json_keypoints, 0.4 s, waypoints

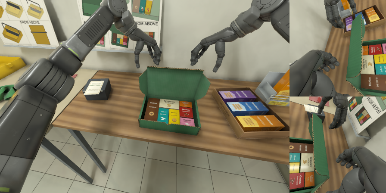R 631 -124 235, -13 6 -99, 54 84 -1, 71, tips 15 4 125, 21 90 126, 4 90 126, -12 90 122, -27 91 109. L 634 100 226, -15 -5 -99, -51 86 3, 71, tips 15 -4 125, 21 -90 126, 4 -90 125, -13 -90 121, -27 -88 109. Base. Head 11 34. Camera 162 16 476, 72 16 -68, 18 -98 -3
{"right": {"points": [645.8, -131.3, 354.1, 606.1, -162.1, 236.0, 655.0, -85.3, 234.6], "thumb": [14.6, 3.5, 124.8], "index": [21.4, 89.7, 125.8], "middle": [3.8, 89.5, 125.6], "ring": [-12.5, 90.3, 121.9], "little": [-27.1, 90.8, 108.6]}, "left": {"points": [651.8, 105.6, 344.7, 611.4, 138.8, 227.6, 657.4, 60.9, 224.7], "thumb": [15.4, -4.2, 124.7], "index": [21.1, -89.7, 125.5], "middle": [4.4, -89.7, 125.3], "ring": [-12.8, -90.5, 121.3], "little": [-27.0, -88.2, 109.4]}, "base": [0.0, 0.0, 0.000], "head": [0.187, 0.586]}

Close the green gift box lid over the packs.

{"right": {"points": [649.5, -130.8, 344.8, 609.7, -163.6, 227.4, 656.4, -85.9, 224.9], "thumb": [14.7, 3.6, 124.8], "index": [21.4, 89.9, 125.7], "middle": [3.8, 89.7, 125.6], "ring": [-12.5, 90.5, 121.9], "little": [-27.2, 91.7, 108.3]}, "left": {"points": [651.5, 105.7, 344.8, 611.2, 138.7, 227.7, 657.1, 60.9, 224.8], "thumb": [15.5, -4.6, 124.7], "index": [21.1, -89.0, 125.6], "middle": [4.4, -89.1, 125.3], "ring": [-12.7, -89.9, 121.3], "little": [-27.2, -91.5, 108.4]}, "base": [0.1, 0.0, 0.000]}
